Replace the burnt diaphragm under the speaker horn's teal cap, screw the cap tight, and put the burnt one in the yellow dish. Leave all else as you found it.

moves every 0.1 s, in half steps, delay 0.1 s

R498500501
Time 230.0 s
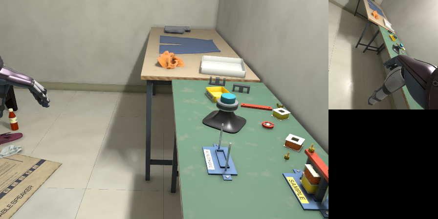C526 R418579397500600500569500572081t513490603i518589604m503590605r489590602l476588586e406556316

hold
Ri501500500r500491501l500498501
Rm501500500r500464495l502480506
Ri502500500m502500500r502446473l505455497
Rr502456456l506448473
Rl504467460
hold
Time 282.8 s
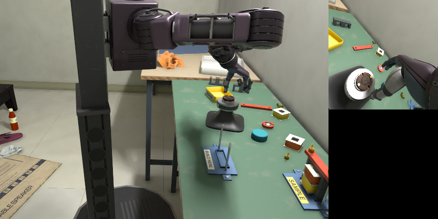C526 R572600493500600500598500521069t513499605i520580605m505580605r491534556l482533549e563532424

R481498523e509476541
Re503490517
hold
hold
hold
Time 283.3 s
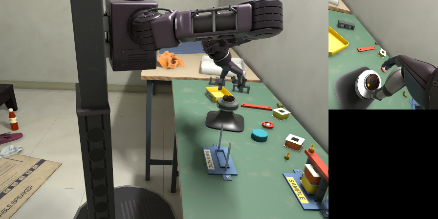C526 R569599496500600500598500520069t513499605i520580605m505580605r491534556l482533549e566527433

hold
hold
hold
R499500503
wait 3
R497516499500502500500t500505500i500495500m500495500e502500508
R497532499500504500500e506500522
R498542501500504500500m500495500e508500530
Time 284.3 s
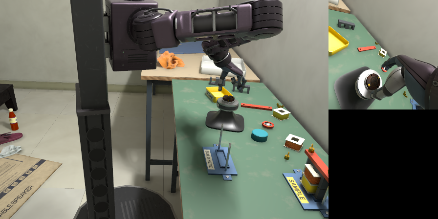C526 R569602496500600500598500519064t513501605i520577605m505578605r491534556l482533549e566527434

R498540501t500506500i500497500m500497500r500500499l501500500e507502528
R498534501t500501500i500499500m500499500r500499500l501500501e506508515
R498524501e504510511
Re502508503
hold
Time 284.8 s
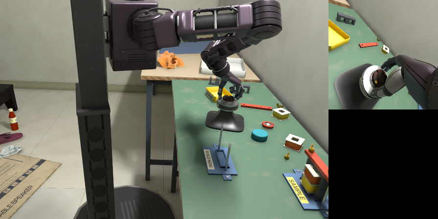C526 R569610496500600500598500518057t513505605i520574605m505575605r492533556l482533550e568528439

R498500501
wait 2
Rt500504500i500495500m500495500
hold
Rt500504500i500495500m500495500
Rt500504500i500495500m500495500
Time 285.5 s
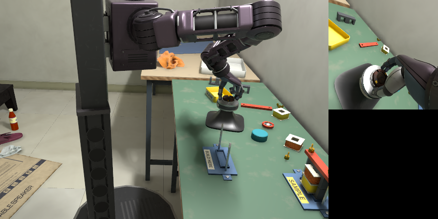C526 R569610496500600500598500518051t513507605i520571605m505571605r492533556l482533550e568529440

Rt500504500i500495500m500495500
Rt500504500i500495500m500495500
Rt500504500i500498500m500495500
Rt500501500i500499500m500499500
Rt500507499i500497499m500498499r500501499l500500499
Rt501513498i499494499m500495498r500500497l500500498
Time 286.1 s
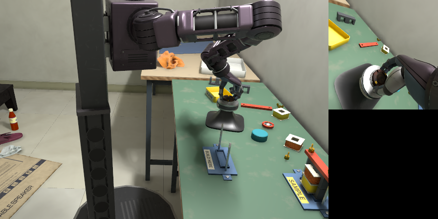C526 R569610496500600500598500518043t513510605i520566605m505565606r492533556l482533550e568529440

Rt501516498i499492499m500493498
Rt501514498l501500498
R498492501t501515498i499491499m500491498r500500498l501500498
R498478501r500500498
R498462513500496500500r500500498l500500498
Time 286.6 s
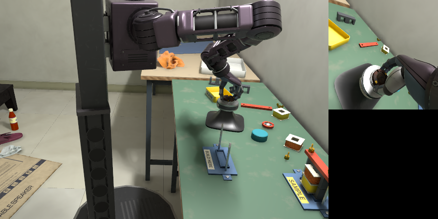C526 R569610496500600500598500518040t513512604i520565605m505565605r492533553l483533548e568529439

R501452534500490500500
R503462563500478500500m500493499r500500498l500500498
R507484593500468500500
R509502612500460500500e508496574
R510512619502458499500r500501498l500501498e505504582
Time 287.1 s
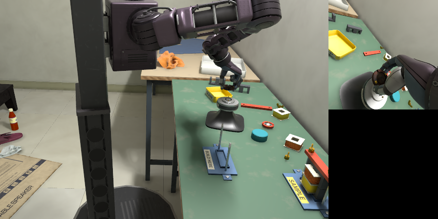C526 R570602506500600500595500531040t513512605i520565605m505564605r492533550l482533545e567522445

R509520617502456499500
R508530615502456499500
R509542612502456499500e506560563
R509552608502456499500e506588552
R507554597502458499500t500516498r500501499l500501500e504600539
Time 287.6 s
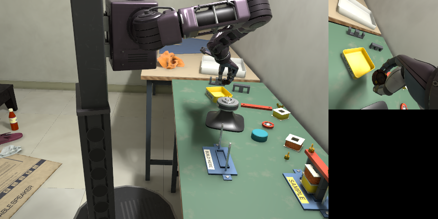C526 R572608535500600500578500562040t513512605i520565605m505564605r492534548l482534543e568527464

R506550584502464499500e498578545
R504540567502472499500e491546544
R502530552502478499500e490528543
R502520531500486500500m500492498r499501500e493518527
R501510513
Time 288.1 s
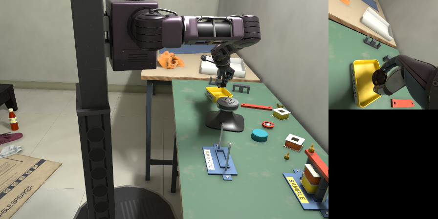C526 R574618554500600500558500582040t512512605i520565605m505564605r492535547l482535543e567543475

R499502503
hold
hold
hold
hold
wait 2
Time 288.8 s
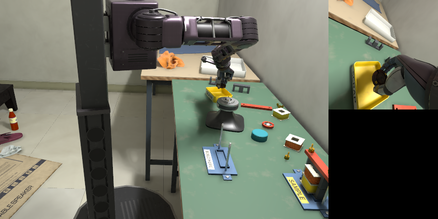C526 R574620556499600500555500583040t512512605i520564605m505564605r491536547l482535543e567544477

R497498499
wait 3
R493506495500490500500e503514489
R486516492500482500500e504526479
R488534491500486500500t502516497i500492499
R493546495
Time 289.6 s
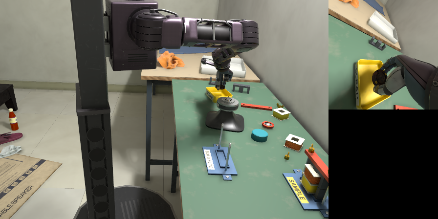C526 R573622555499600500549500587040t512512605i520564605m505564605r491536547l482535543e567546474

R495550499
R496544500
R498532501
R498522501
hold
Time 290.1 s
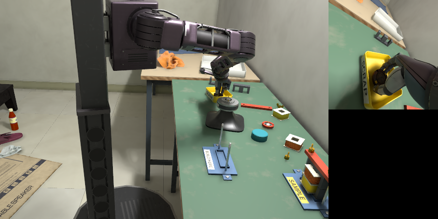C526 R572632554499600500548501588040t513512604i521565605m505564605r491536547l482535543e566555475

hold
hold
Rt501512498i499494499m500494498
Rt500504500i500498500m500498500
Rt500499500i500501500m500501500
Rt500497500i500503500m500503500
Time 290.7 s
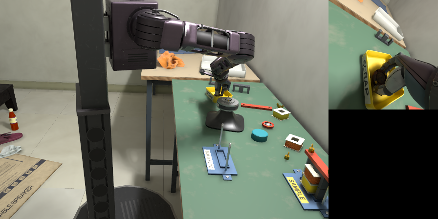C526 R572633554499600500548500588041t513511605i520565605m505565606r491536547l482535543e566556475

Rt500496500i500505500m500505500
hold
Rt500498500i500503500m500504500r500500501l500500501
Rt499500500m500502500r501497503l501498503
R498498501t500501500r500499505l500498504
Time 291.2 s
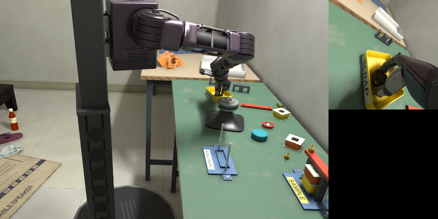C526 R572633554499600500548500588051t513507605i521570605m505570606r491535548l482535544e566556475

R498484501r500499503l500499502
R497466499r500500502l500500501
R501444493r500500502l501500501
R508434482500504500500i499500500
R524450454500520500500r500500502l500500501
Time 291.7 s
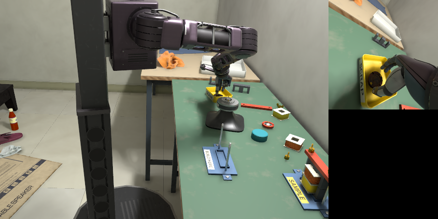C526 R573625553500600500549500587050t513508605i520570605m505571606r492534553l482533547e567552474

R541474426500536500500r500500502l500500501
R551492409500542500500l500500501
R555496402499544498500l500500501
R553500403499544498500r500500501l500500501
R551500404500544500500
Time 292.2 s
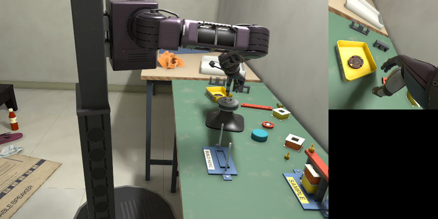C526 R584620534500600500573500569050t513508605i520570605m505571606r492534555l482533549e570548458

R552500406500542500500l501500501
R552498406498542501500
R554500405498542501500
R554500405499544498500e491490443
R552500406499542498500e489496449
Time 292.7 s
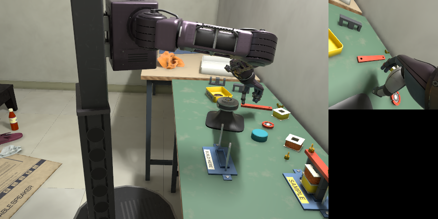C526 R597621510499600500592500538050t513508605i520570605m505571606r492534556l482533550e569548441

R550500410499542498500e489498456
R544506420498538501500
R538508433498530501500
R527510450500522500500
R517508465499516498500
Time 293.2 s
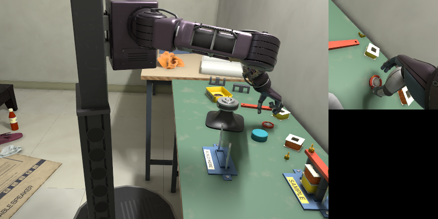C526 R609622490499600500600501508050t513508605i520570605m505571606r492534556l482533550e566548430

R508504482499510498500
hold
hold
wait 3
R498498504
hold
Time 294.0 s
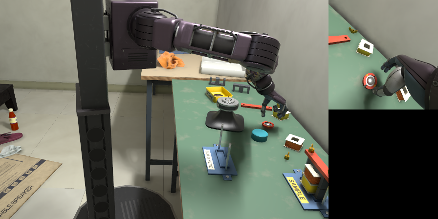C526 R611623486500600500600500502050t513508605i520570605m505571606r492534556l482533550e566548429

hold
hold
R498502504500488500500t500496500i500504500m500504500
R496506505500474500500
R496510505500460500500
R496514505500454500500
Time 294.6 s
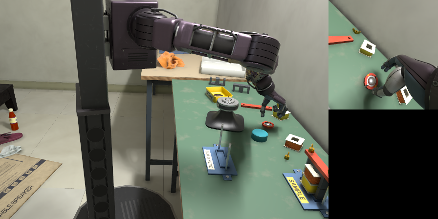C526 R611623487500600500599500510055t513506605i520573605m505574606r492534556l482533550e565548428

R497514506500450500500
R499518505500450500500
R498526504500464500500
R497536502500482500500
R495536503
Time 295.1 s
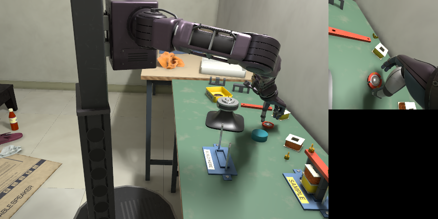C526 R611628488500600500588500547058t513504605i520574605m505575606r492534556l482533550e564548425

R498528504
hold
R498504501
hold
hold
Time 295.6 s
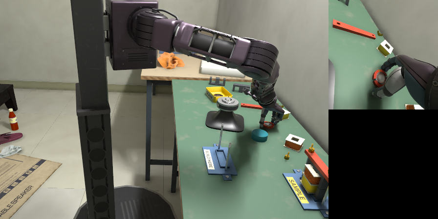C526 R610634488500600500587500549058t513504605i520574605m505575606r492534556l482533550e564552427

hold
Rt500505500i500495500m500495500
hold
Rt500505500m500495500
Rt500504500i500495500m500495500
Rt500504500i500495500m500495500
Rt500504500i500495500m500495500
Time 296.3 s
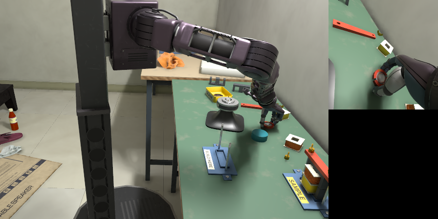C526 R610634488500600500587500549047t513510605i520569605m505569606r492534556l482533550e564552427

Rt500499500i500495500m500494500
Rt500501500i500499500m500499500
Rt500508500i500498500m500497499r500500499
Rt501515498i500497499m500496498r500500497l500500498
Rt501517497i500494499m500493498
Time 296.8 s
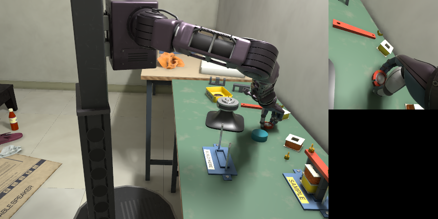C526 R610634488500600500587500549042t513510605i520565606m505565606r492534555l482533550e564552427

hold
R498490501t501515498i499491499m500490498r500500498l501500498
R498474501r500500498
R497450502r500500498l501500498
R491428500e499448482
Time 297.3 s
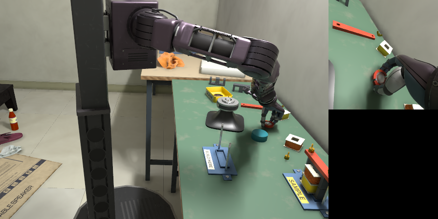C526 R610632488500600500587500549040t513512605i520564605m506565605r492534552l483533547e564551426

R482414501500514500500t501517497i499493499m500492498r500500498l500500498
R472412500500542500500
R463414500500564500500
R454418501500574500500r500501498l500501499
R445430504500576500500e512458533
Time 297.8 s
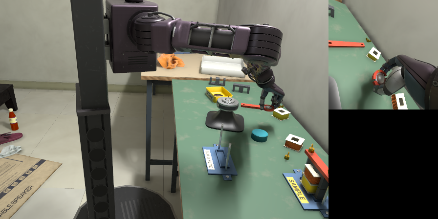C526 R606613488500600500596500527040t513512605i520564605m506564605r492533549l482533544e564541423

R435444503498578501500e516442553
R424462504498576501500e516414581
R414482503498576501500e508392606
R409490499498578501500e497392624
R407496498497578499500e489414622
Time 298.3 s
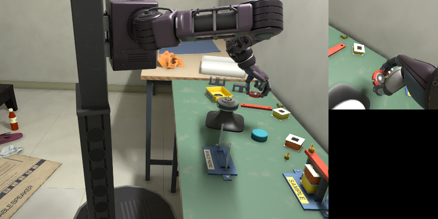C526 R589601489499600501594501465040t513512605i520564605m506564605r492534548l482534544e566524437

R410498496497572499500e484438608
R420498497497564499500r499501499l500501499e481458592
R435498498498552501500e479466572
R450500501498540501500e484478553
R469500502498526501500e493490527
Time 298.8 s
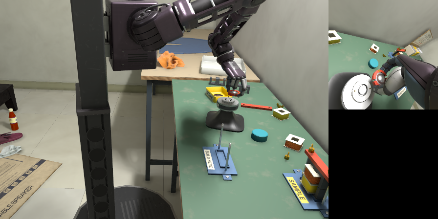C526 R570601488501600500560500420040t513512605i520564605m506564605r491535547l482535543e563509461

R485500502e499498510
Re499500503
hold
hold
R504506519
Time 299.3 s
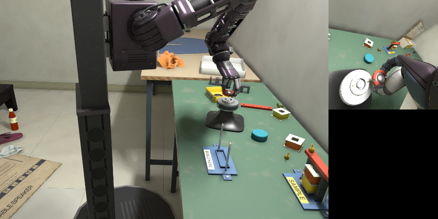C526 R566601487500600500551500414040t513512605i520564605m506564605r491535547l482535543e561508465

R509514536
R512522546
R512524541
R508524526502500499500
R502520512
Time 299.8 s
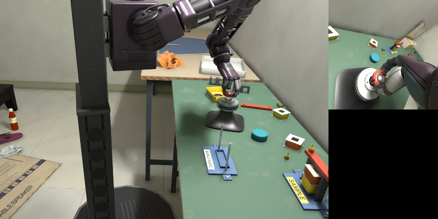C526 R569605495500600499551499414040t513512605i520564605m506564605r491535547l482535543e562512471

R499512503
R498504501
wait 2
R497500499
R497502499
R497504499
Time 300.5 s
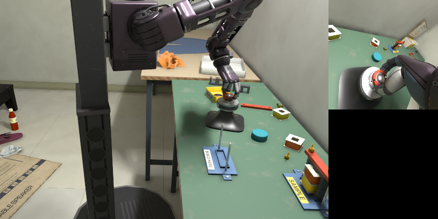C526 R569608496500600500551500414040t513512605i520564605m506564605r491535547l482535543e563515472

R498506501
R498506501
R498508501
R498508501
R498508501
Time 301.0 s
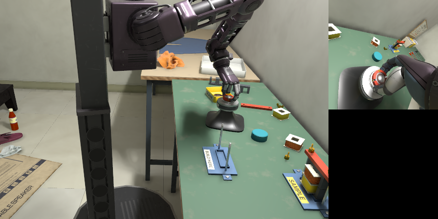C526 R569609496500600500551500414040t513512605i520564605m506564605r491535547l482535543e563516473

R498506501
hold
hold
R498500501
hold
hold
R498500501
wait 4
Rt500512499i500495500m499494499r500501500
R498502501t500503500i500499500m500498500
R498504501t500499500i500501500m500501500r500499500
Rt500497500i500503500m501503500r500499500
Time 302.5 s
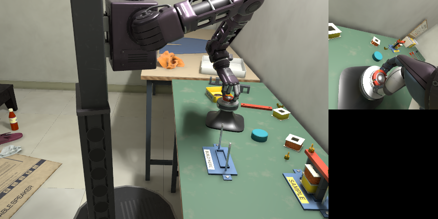C526 R569610496500600500551500414041t513511605i520564606m505565606r491536547l482535543e563517473

R498504501t500495500i500506500m500506500
Rt500483499i500518499m500518499r500499502l500499501
Rt500482499i500515500m500515500r500499505l500498504
Rt500491499l500499503
Rt499500500i500502500m500502500l500499502
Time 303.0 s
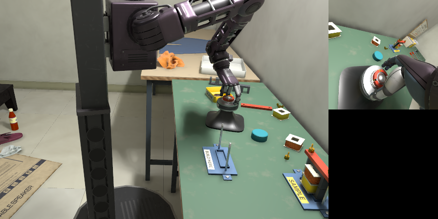C526 R569611496500600500551500414075t513494604i520581606m506581606r492534550l482534545e564517473

Rr500500502l501499504
Rr500500502
Rt500501500
R498494501r500500502
R498478501
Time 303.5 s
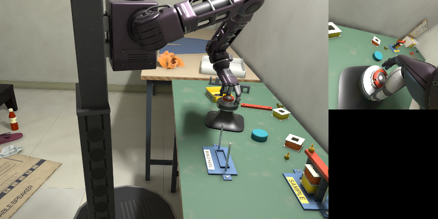C526 R569611496500600500551500414073t512496604i520582606m506582606r492533554l482532549e564517473

R501462497500496500500
R509454488500488500500
R521456472500474500500
R539470452500454500500
R551488436500438500500
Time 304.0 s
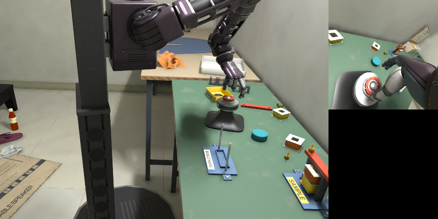C526 R572602492500600500561500421073t512497604i520582606m506582606r492533555l482532550e562510467

R558500428500430500500
R558506428500430500500e499514365
R553514435499430498500e496546343
R547530441499428498500e488572341
R541548451499428498500e481584361
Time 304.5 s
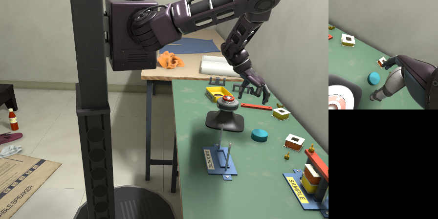C526 R586603475499600500595501468073t512497604i520582606m506582606r492533555l482532550e562511438

R533562461500432500500e477584387
R523566471500438500500e476582413
R518562478501448497500e477574435
R513548486501462497500e480558454
R508532491502474499500e485540469
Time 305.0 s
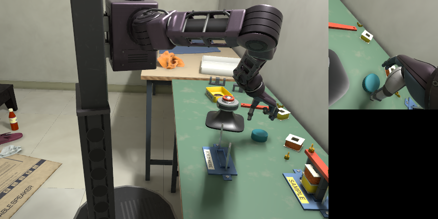C526 R593617467500600500598500520073t512497604i520582606m506582606r492533555l482532550e557530412

R502516496500486500500e491524484
R499506498e494508490
Re497502495
hold
hold
hold
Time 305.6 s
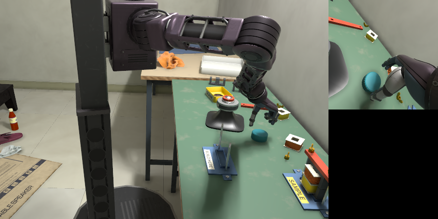C526 R594621466500600500596500528073t512497604i520582606m506582606r492533555l482532550e555535408

R499500503
hold
R501500502
hold
R498500501
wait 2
R498510501
